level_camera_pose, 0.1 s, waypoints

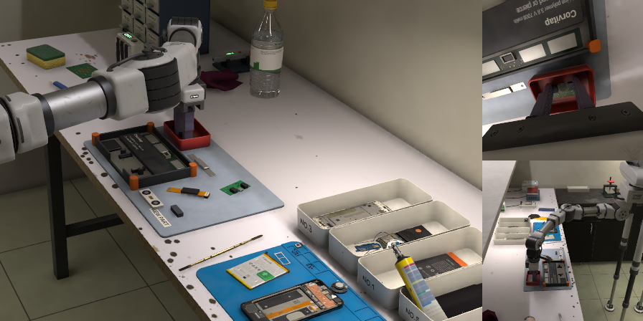R -89 772 1567, 0 100 -2, -44 2 90, 37. Camera 1596, 2 47 88, 100 -5 0
R478693642500600498456502590037

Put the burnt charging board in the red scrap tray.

R478694642501600499456501590047
